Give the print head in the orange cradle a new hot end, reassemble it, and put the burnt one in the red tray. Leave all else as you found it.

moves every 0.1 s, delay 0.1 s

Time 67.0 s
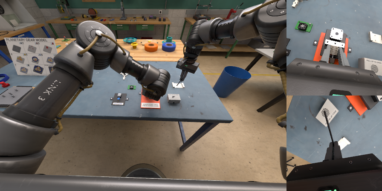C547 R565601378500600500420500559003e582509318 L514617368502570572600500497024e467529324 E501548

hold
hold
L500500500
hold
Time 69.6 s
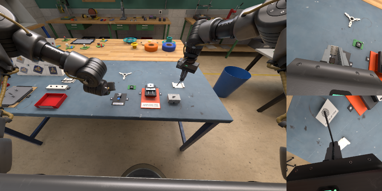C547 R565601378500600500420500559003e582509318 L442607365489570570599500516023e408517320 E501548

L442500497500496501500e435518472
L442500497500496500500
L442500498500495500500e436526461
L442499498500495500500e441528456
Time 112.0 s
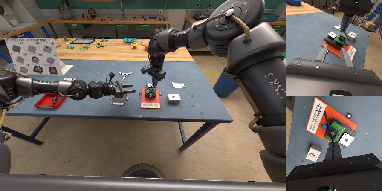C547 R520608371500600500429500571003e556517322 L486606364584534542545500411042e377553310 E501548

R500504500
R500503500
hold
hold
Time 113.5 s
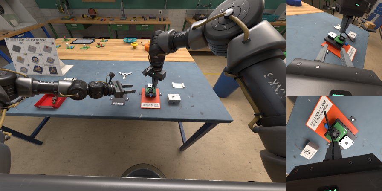C547 R520610371500600500425500566003e556517322 L486606364584534542545500411042e377553310 E501548

R500501501500559500500
R500501501500562500500
R501501501500563500500
R502501501500562500500
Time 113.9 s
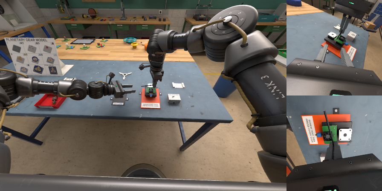C547 R519610372500600500493500600003e558522324 L486606364584534542545500411042e377553310 E501548

R502501501499562500500e501510503
R502501501499563500500e500505501
R503501500500563500500e501499500
R503501500500562499500
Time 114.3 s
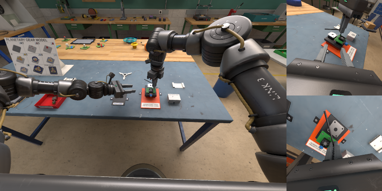C547 R520610373500600500573501569003e558526325 L486607364584534542545500411042e377553310 E501548

R503501500500562499500e500501500
R503501499499563499500e500499499
R503501499500562499500e501498499
R503501498500562500500e502500501
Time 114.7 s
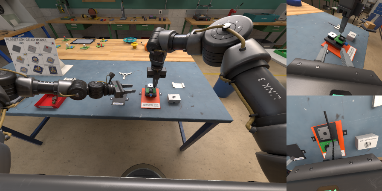C547 R521610373500600500599500488003e559526325 L486606364584534542545500411042e377553310 E501548

R503501498499561500500e502499500
R502501498499561500500e500499500
R502501497499562499500e500501500
R501501497500562499500e501501500
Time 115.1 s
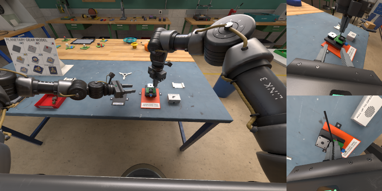C547 R521610373499600500554500416003e560526325 L486606364584534542545500411042e377553310 E501548

R501501497500562500500e501498500
R501501497499562500500e501500500
R500501497499562500500e499502501
R500501498499562500500e499502501
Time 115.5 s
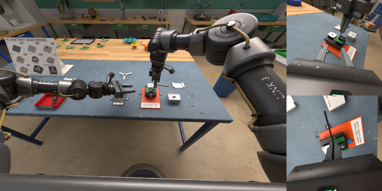C547 R521610372500600500470500405003e561525325 L486606364584534542545500411042e377553310 E501548

R500501498500558500500e499498500
R500501498500547500500
R500500499499532500500
R501497499499517500500
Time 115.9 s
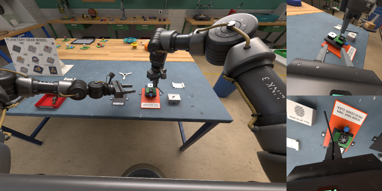C547 R521610371500600501411500455003e561525326 L486606364584534542545500411042e377553310 E501548

R501495499500504500500
R501494499500486500500
R502496499500470500500
R501498501500454500500
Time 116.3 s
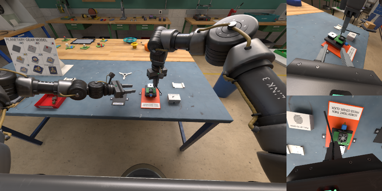C547 R521609371500600500408500462003e561525325 L486606364584534542545500411042e377553310 E501548

R501500502500443500500
R501500502500439500500
R501500502500438500500
R500500501500438500500
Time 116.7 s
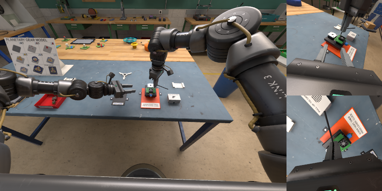C547 R521608372500600499458499409003e559521324 L486606364584534542545500411042e377553310 E501548

R500500501501438500500e497495498
R500500502501437500500e499499500
R499500502500438500500e499503501
R499500502500438500500
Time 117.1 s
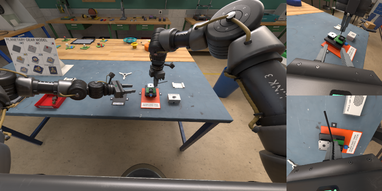C547 R521608372500600500544500410003e558519323 L486606364584534542545500411042e377553310 E501548

R498500501500438500500e497501500
R498499500500438500500e498501500
R498500500500437500500e499501500
R499500499500438500500e498499500
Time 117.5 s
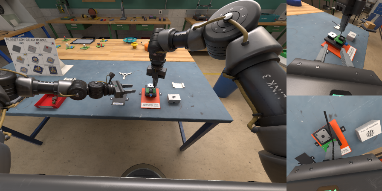C547 R521608373500600500597500477003e557519323 L486606364584534542545500411042e377553310 E501548

R499500499499437500500e499501500
R498500499499437500500e500500499
R498501499500437500500e500500500
R499500498500437500500e501500500
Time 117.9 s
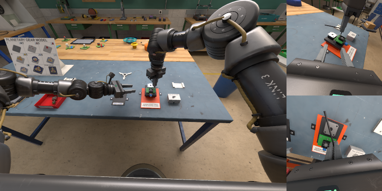C547 R520608373500600500579500561003e556519323 L486606364584534542545500411042e377553310 E501548

R500500498500438500500e501499500
R500500498500438501500e501498500
R500500498500438501500e502498500
R501500498500438500500e500497499
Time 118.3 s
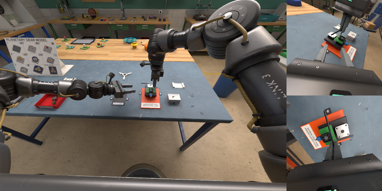C547 R520609372500600500502500600003e556519323 L486606364584534542545500411042e377553310 E501548

R501500498500440500500
R501500499500453500500
R501500499500468500500
R500502499500483500500
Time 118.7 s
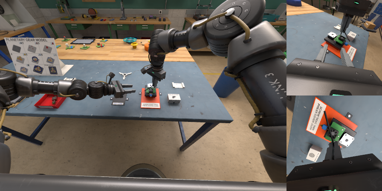C547 R520609371500600500429500571003e556516322 L486606364584534542545500411042e377553310 E501548

R500504500
hold
hold
hold
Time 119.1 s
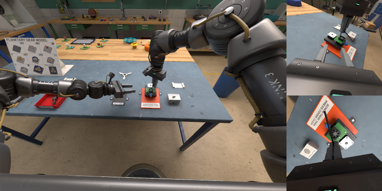C547 R520609371500600500419500559003e556516322 L486606364584534542545500411042e377553311 E501548

R500502501
R500501501
R500501502
hold
R501501500
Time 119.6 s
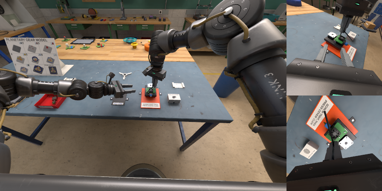C547 R520609371500600500419500559003e555516321 L486606364584534542545500411042e377553310 E501548

R501502499
hold
hold
hold
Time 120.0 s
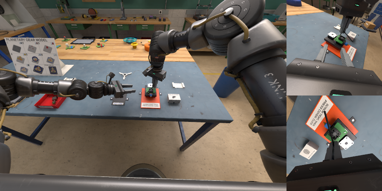C547 R520610371500600500419500559003e556516322 L486606364584534542545500411042e377553310 E501548

R500501500500517500500
R500501500500535500500
R500501501499548500500
R500501501499554500500
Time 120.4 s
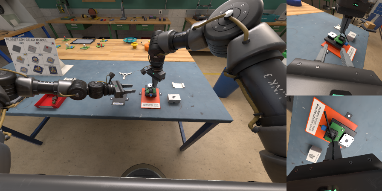C547 R520610372500600500442500581003e556518322 L486606364584534542545500411042e377553310 E501548

R500501501500557500500
R501501501500557500500
R501501501500557500500
R501501501500558500500
